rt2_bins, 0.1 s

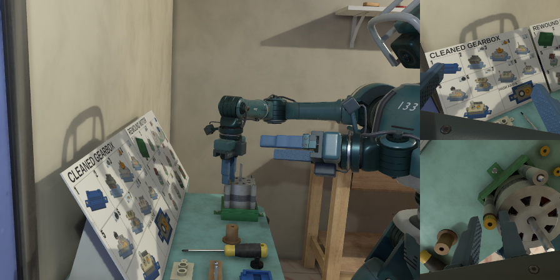R 502 -153 122, 0 0 -100, -59 -81 0, 24. L 476 220 297, 89 -45 -7, -44 -81 -38, 110. Base. Camera 670 921 453, -10 -98 -20, -99 9 4

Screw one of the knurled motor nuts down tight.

0 128 128 128 128 128 171 200 128 128 128 128 128 128 0 128 128 128
